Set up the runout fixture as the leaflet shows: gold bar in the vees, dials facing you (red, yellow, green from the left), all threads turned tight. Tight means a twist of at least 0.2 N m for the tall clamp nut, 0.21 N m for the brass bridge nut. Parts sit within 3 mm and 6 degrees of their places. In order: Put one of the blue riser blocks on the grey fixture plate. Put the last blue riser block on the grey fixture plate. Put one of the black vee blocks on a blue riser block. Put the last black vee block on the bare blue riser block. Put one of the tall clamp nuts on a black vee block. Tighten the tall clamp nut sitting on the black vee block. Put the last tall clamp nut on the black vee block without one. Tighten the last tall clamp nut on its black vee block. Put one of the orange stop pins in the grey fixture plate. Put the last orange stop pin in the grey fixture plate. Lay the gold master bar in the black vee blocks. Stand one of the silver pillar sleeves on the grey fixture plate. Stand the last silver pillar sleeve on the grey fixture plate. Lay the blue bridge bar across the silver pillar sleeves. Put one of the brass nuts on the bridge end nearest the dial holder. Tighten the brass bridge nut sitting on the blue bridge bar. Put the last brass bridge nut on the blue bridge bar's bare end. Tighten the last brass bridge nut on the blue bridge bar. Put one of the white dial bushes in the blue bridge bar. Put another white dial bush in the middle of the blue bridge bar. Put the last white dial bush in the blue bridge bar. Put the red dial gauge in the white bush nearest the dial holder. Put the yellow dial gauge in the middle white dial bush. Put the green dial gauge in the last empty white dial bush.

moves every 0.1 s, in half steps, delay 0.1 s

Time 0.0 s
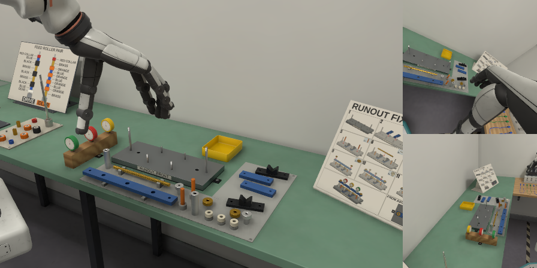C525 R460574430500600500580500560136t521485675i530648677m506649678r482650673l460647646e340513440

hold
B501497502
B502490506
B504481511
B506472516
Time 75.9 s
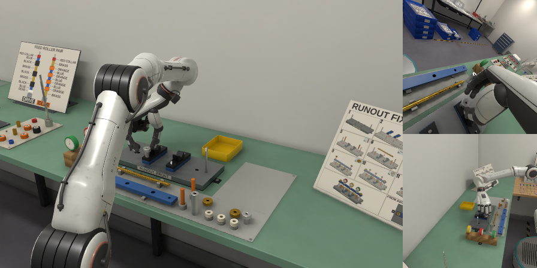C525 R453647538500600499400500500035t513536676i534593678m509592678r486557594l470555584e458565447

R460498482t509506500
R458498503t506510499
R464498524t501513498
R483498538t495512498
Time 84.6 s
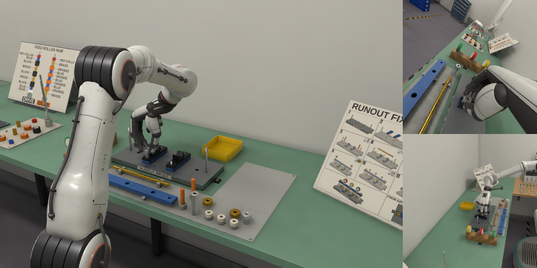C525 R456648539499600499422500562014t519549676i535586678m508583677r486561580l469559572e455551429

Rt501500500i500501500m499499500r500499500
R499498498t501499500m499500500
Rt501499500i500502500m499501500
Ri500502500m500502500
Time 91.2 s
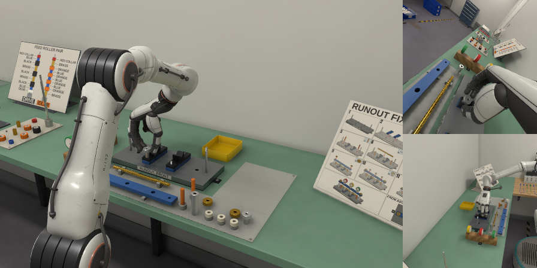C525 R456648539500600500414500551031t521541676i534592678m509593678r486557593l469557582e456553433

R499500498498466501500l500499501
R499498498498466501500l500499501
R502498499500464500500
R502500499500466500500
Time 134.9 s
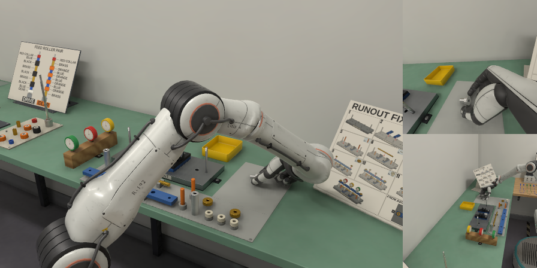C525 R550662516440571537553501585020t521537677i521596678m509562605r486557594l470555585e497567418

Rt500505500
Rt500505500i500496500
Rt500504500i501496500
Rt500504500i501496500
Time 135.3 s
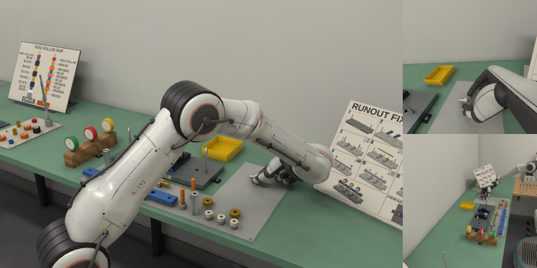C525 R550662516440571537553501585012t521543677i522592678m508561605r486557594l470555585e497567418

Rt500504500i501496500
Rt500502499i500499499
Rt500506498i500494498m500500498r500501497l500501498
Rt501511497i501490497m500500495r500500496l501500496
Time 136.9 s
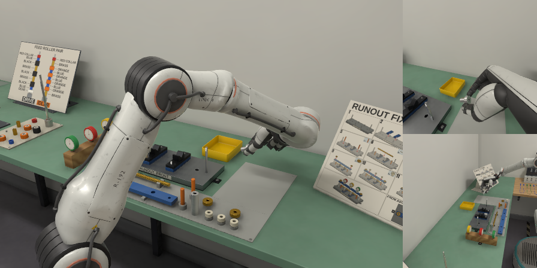C525 R540636517451578538541482589009t521546676i522590678m509564589r486560580l469559573e482553412

R470476502506488484500
R472478501506490484500m500500501
R470480502507490486500
R468482503505488485500
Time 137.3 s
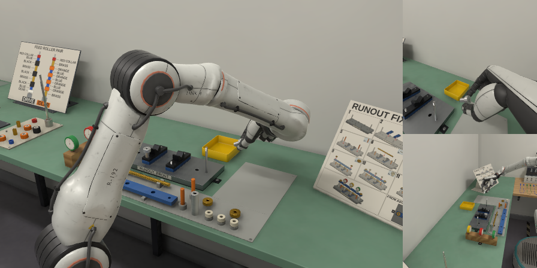C525 R534631518457582539531473591009t522546676i522590678m509564590r485560580l469559573e477550410

R470482502505488485500
R470484502505490485500
R470488502505490485500t500505499
R468488503505488485500
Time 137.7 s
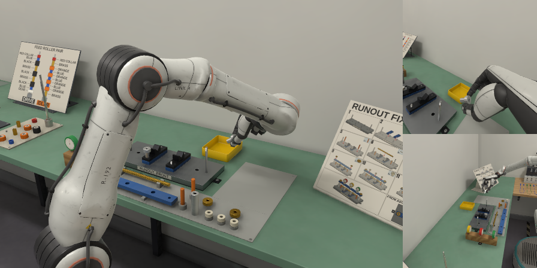C525 R528628519465585538520467592009t522546676i522590678m509564590r485560580l469559573e471547408

R470488502505488485500
R470490502505488485500
R470492502505488485500
R471492504505488485500
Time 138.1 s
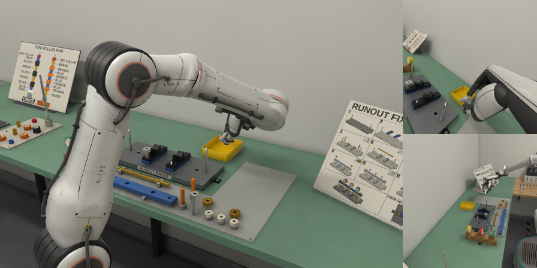C525 R522626520472588539507462592009t521546677i522590678m509564590r485560580l469559573e467545406

R470492502503488486500
R470494502503488486500
R470496502503488486500
R470496502502488484500
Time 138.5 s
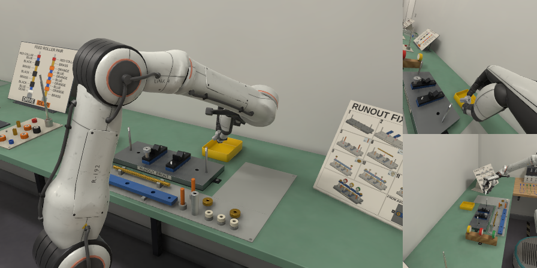C525 R516625520479590539494459591009t521546677i522590678m509564590r485560580l469559573e463544405

R470496502502488484500
R471498504503488486500
R471498504503488486500
R470498502502488484500
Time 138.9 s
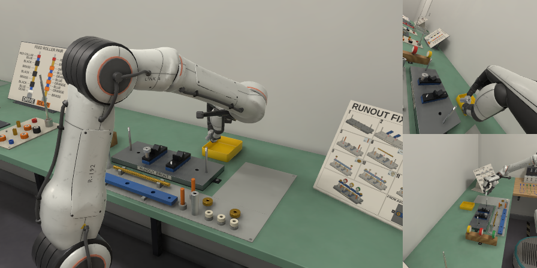C525 R510625521487591539481459589009t521546677i522590678m509564590r485560580l469559573e459542403

R470498502500488485500
R470500502500488485500
R470502502500488485500
R470502502500488485500
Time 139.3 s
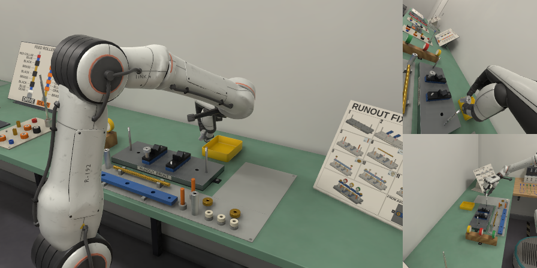C525 R504626522495592538468462587009t521546677i522590678m509564590r485560580l469559573e456541402

R470500502500488485500
R470502502500488485500
R470504502500488485500
R471504504500488485500
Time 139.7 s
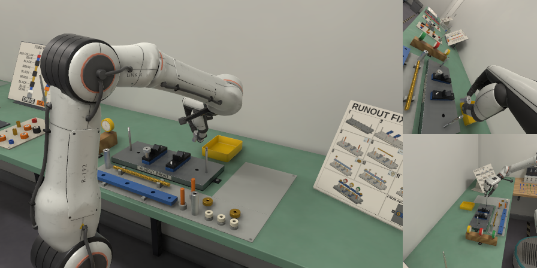C525 R498627523502592538456467583009t521546677i522590678m509564590r485560580l469559573e452541400

R471506504500488485500
R470506502498488486500
R470506502498488486500
R472506501498488486500t500507498i501493499
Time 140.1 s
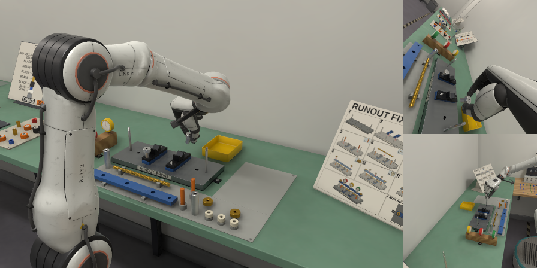C525 R492628524510592538445473579009t521546677i522590678m509564590r485560580l469559573e450540398

R470508502497488484500t500506498i501494499
R471512504497488484500
R469514504498488486500
R470514502498488486500
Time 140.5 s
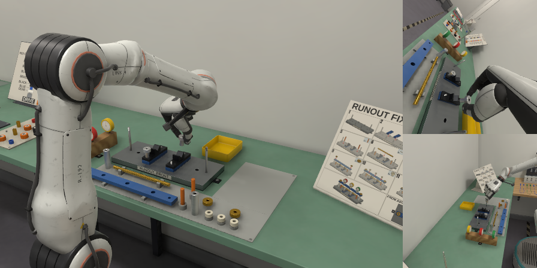C525 R486631525518591538435482574009t521546676i522590678m509564590r485560580l469559573e448540397

R470514502497488484500
R464526502494486481500
R460540504493484479500
R470546502496488484500i501493498
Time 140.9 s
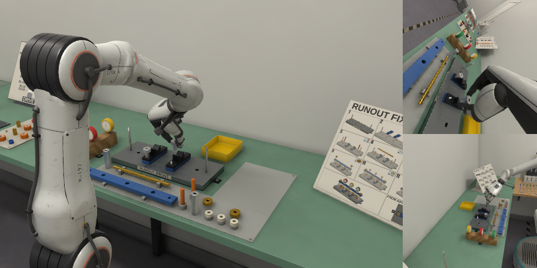C525 R479636525527589537426495567009t521547676i522590678m509564590r485560580l469559573e446540397

R485540500499494492500t501508498i501492497
R495522498t501509498i501490497m500500499
Rt501508498i500492498r500501499
R499498498t501510498i501491498
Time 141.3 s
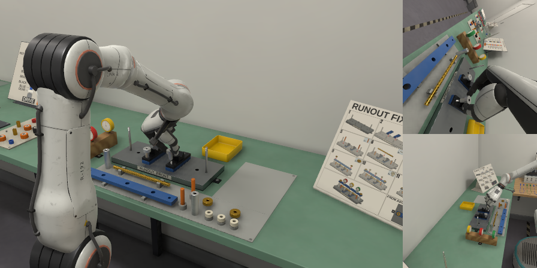C525 R476644526531588537423500564009t521546676i522589677m509564590r485560580l469559573e446540399

Rt501506499i501495499
R501500497
R503502497502500504500m500500501
R505506496504500505500r500500501
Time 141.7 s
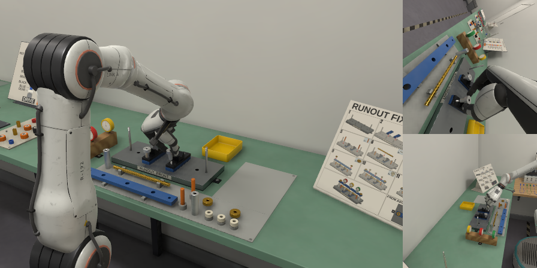C525 R476644526530588537423499564009t521546677i522589678m509564589r486561580l469559572e446540399

R505508496
R503508497
R501508497
R499508498
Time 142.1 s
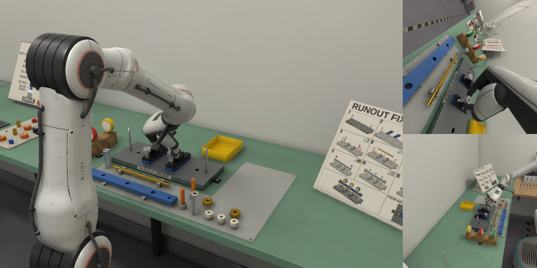C525 R476646526529588539423497564009t521546677i522589678m509564590r486561581l469559573e447540400

R500508500
R500508500
R501504497
R499498498t501508498i500493499r500500499
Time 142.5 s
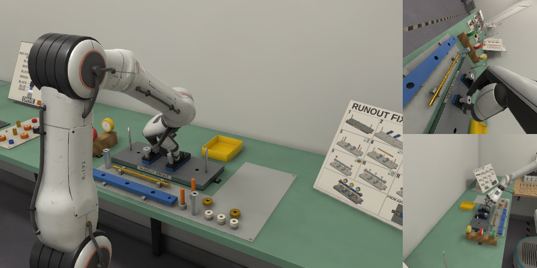C525 R476648526529588539423497564009t521546677i522589678m509564590r486561581l469559573e447540401

hold
Rt502509498i501492498m500500499
hold
Rr499501499
hold
R502498499500504500500t501507498i500495499
R500498500500514500500m500500501
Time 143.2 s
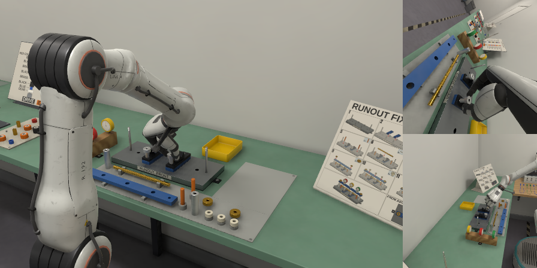C525 R476647526529588538423497564009t521546677i522588678m510564589r485561580l469559572e447540401

R498498501500526500500
R496498502502534499500r500500501
R496500502502536499500t501509498i501492498r500499500
R496498500500532500500t501510497i501491497r500500499
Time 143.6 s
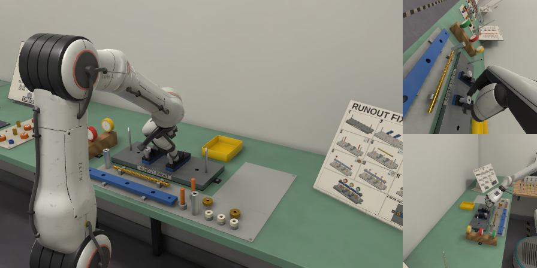C525 R476647526536588532438497579009t521546676i522589678m510563589r485561580l469559572e445540398

R496498500500528500500t502512497i502489497
R498500501501524497500t502513496i502488496m500501500
R499498498501518497500t503514496i502486496
R497498499502514499500
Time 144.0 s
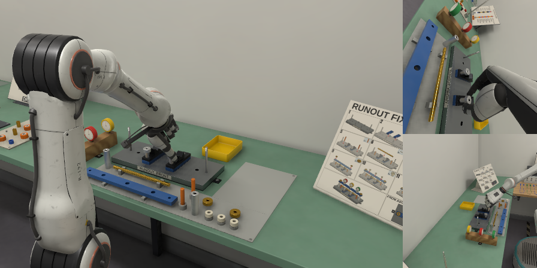C525 R476648526542588523456498590008t520547676i522589678m510564589r486561580l469559572e443539396

R499498498500512500500
R499498498500512500500
R498498501500514500500
R498498501500514500500
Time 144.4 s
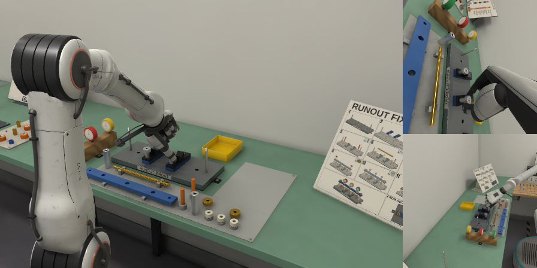C525 R476648526544588519465497594008t521547676i522589678m510564589r486561580l469559572e443539396

R498498501500512500500
R497498499500512500500
R498496501500510500500
R500492500
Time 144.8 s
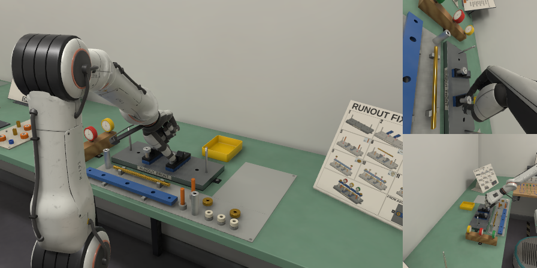C525 R476648526546588515474498596009t520546676i522588678m510564589r486561580l469559572e443539396

R499492498
R499492498
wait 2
R499498498
hold
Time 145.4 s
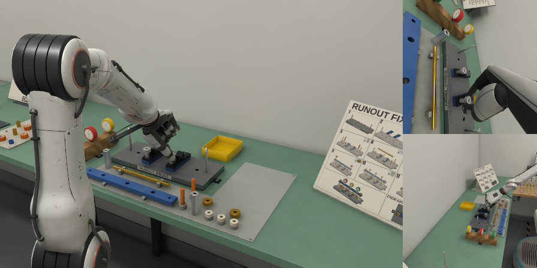C525 R476647526546588514475498597009t521546676i522588678m510564589r486561580l469559572e443539396

hold
hold
R499498498
hold
hold
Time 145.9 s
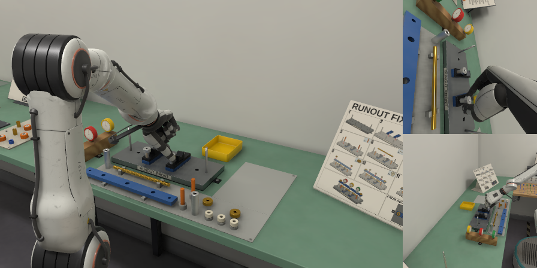C525 R476648526546588514475498597009t520546676i522588678m510564589r486561580l469559572e443539397

hold
Rt503513497i502488497l500501500
Rt501506499i501495499
Rt500499500i499500500r501500500l499500500
Ri499501500l500499500
Rt501499500i500502500
Rt500499500i500502500r499500500
Rt500497500i500504500
Rt500496500i500502500
Rt501496500m500499503r500499502l501500502
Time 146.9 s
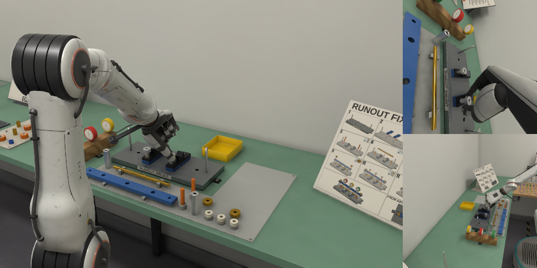C525 R476648526546588514475498597015t520542677i522593678m510564589r486561580l468559572e442539396

Rm500498506r500499505l501498505
Ri500501500m499498510r500498505l501499504
R501482497m499500507r500498509l501498507
R501460497m499501506l501500505
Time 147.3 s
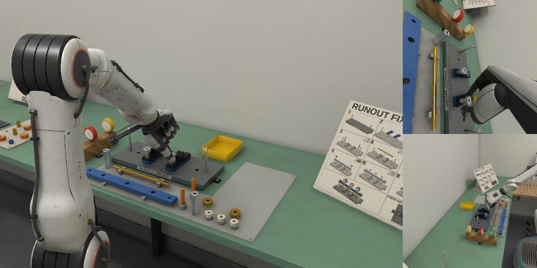C525 R476647526546588514475498597018t521539677i522594678m509562598r486559585l469557577e443539396

R500438500m500500503r500499507l500501504
R500430500m500500503r500500503l500500502
R501428497m500500503r500500502l500499502
R501434497500500500500m500500503
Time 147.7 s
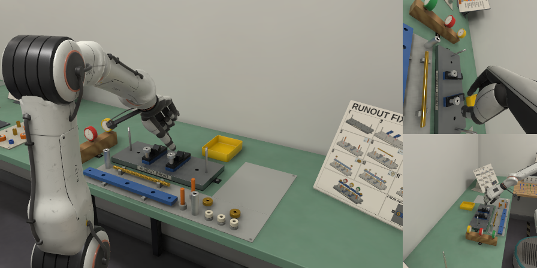C525 R476634526546588514475497597018t521539677i522595678m509562602r486557593l469557582e441539391

R502446499m500500503l501499501
R502468499l501499501
R502484499
R501494497
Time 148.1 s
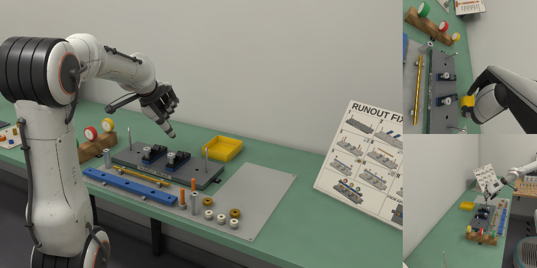C525 R476625526546588515474497597018t521539677i522595678m509562605r486557594l470555584e441539387

hold
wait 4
R502500499
hold
hold
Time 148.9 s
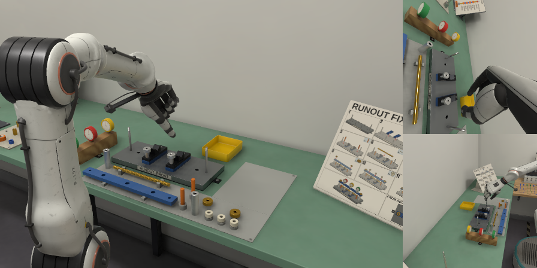C525 R476624526546588514474497597018t521539677i522595678m509562605r486557594l470555584e441539387

hold
Rt500499500i499501500
R501498497t500491501i500511502m499500509
Rt500474503i500528503m498510537
Rt501462502i505540501m497546564
Rt501462498i509534498m499576557
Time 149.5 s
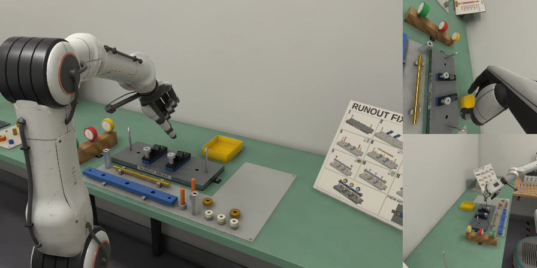C525 R476624526546588514475497597037t521528678i522609681m508562621r486557594l470555584e441539387

Rt500471495i509524495m500565528
Ri507511497m503540505
Rt500493498m502517500
hold
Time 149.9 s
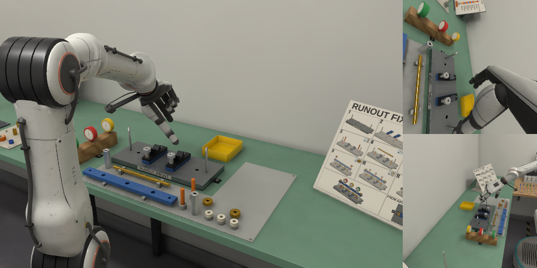C525 R476624526546588514474497597131t521488676i531644679m507637678r486557594l470555584e441539387

hold
hold
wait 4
R502498499496494502500t500511502i500497500m500495500
R504498498491486504500t500516502i500491500m500490500
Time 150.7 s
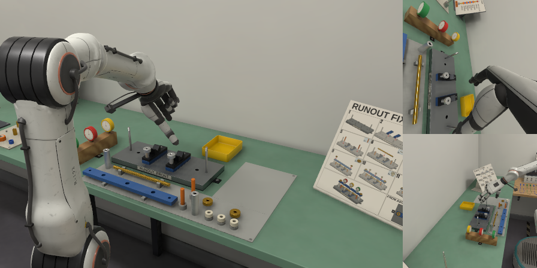C525 R476624526546588514474498597136t521485675i533645678m508649678r486557594l470555584e441539387

R506498498486480508500t500515501i500492499m500489500
R504498500484476509500t500510500i500495498m501489500
R505498502485472511500t500510500i500494499m500489500
R504498500483470512500t500512500i500489500m500488500
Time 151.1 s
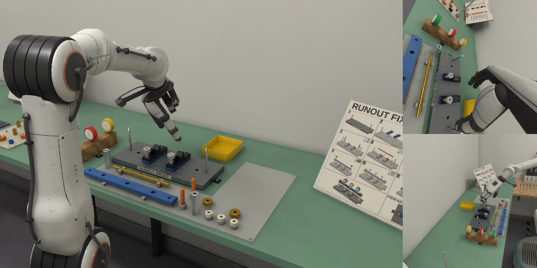C525 R476624526539591512458506591109t522504677i533634678m509634678r486557594l470555584e442539392

R504498500483472512500t500511500i501488500m500488500
R504498500485472511500t500509500i501488500m500488500
R506498499486470513500t500508500i500488500m500488500
R506498499486470513500t500509500i500488500m500488500
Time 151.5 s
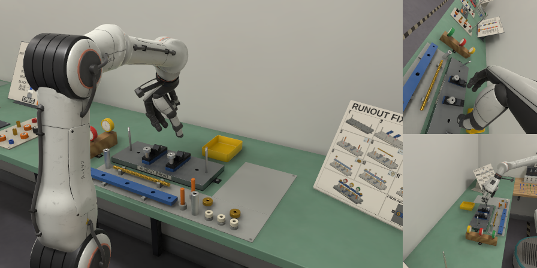C525 R476624526530595510438511578080t522517677i534618678m509618678r486557594l470555584e446540400

R506500499488470512500t500508500i500488500m500488500
R506502499488472512500t500509500i500488500m500487500
R504504498488470512500t500509500i500488500m500487500
R506506499488470512500t500510500i500488500m500489500
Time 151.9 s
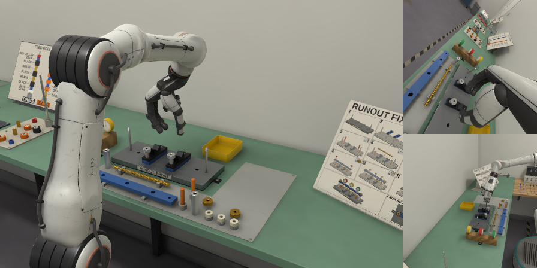C525 R477624527519598507421511560053t522528677i534602678m509601678r486557594l470555584e451543411

R506510499488470514500t500511500i500495500
R504514500490470513500t500504500i500496500
R504520498490470513500i500499500
R504526498490470513500t500503499i499497500m500498499r500500499
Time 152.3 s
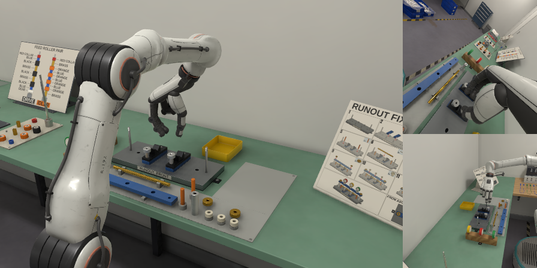C525 R477627527509600504408507539034t522538677i534593678m509593678r486557594l470555584e458548422

R504534498492472512500t500503500i500499500m500500499r500499500
R504538498493478509500
R503540497496486506500i500501500m500501500r500500501
R501538497497492503500
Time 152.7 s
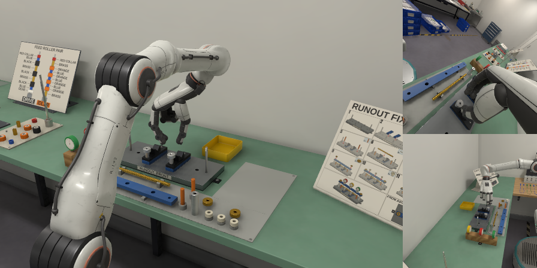C525 R477634527500600501402500520031t522540677i534592678m509593677r486557594l470555584e464555432

R501522497
hold
R501498497500500500500
hold
R501500497
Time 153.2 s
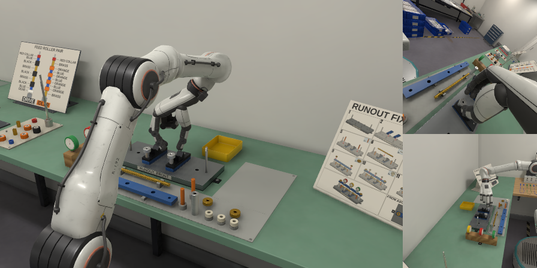C525 R477638527499600500401499517031t522540677i533593678m509593677r486557594l470555584e466558435

R501512497
R501526497
R499530498
R498526496
